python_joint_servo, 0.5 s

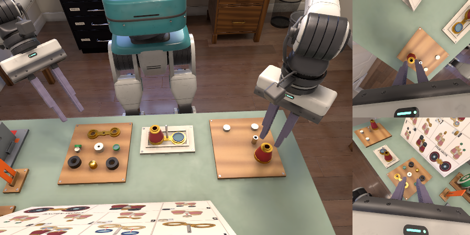R joints 18 48 -12 129 -120 84 4, 464 -209 117, 49 38 -79, 62 -79 0, 35. L joints 87 34 -86 63 -93 91 -18, 590 269 98, 0 0 -100, -73 -68 0, 26. Torso joints 340. Base. Camera 890 24 559, -64 5 -76, 11 99 -3
right.servo_j([0.320, 0.839, -0.206, 2.250, -2.095, 1.461, 0.063])
right.gripper.move(0.035)
left.servo_j([1.524, 0.590, -1.507, 1.099, -1.623, 1.587, -0.315])
left.gripper.move(0.026)
torso.move(0.340)
base.move(0.000, 0.000, 0.000)

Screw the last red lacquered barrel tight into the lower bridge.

left.servo_j([1.494, 0.587, -1.515, 1.094, -1.636, 1.552, -0.316])
